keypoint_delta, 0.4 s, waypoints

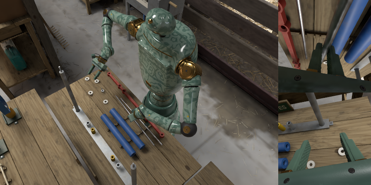R -335 1206 1034, -56 62 -54, -69 1 72, 60. L -35 1310 741, -29 90 32, -84 -8 -54, 12. Base. Camera 1443, 0 81 59, 100 -1 0

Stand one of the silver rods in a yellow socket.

R500500500 L477397478505507452489514427 B500500500
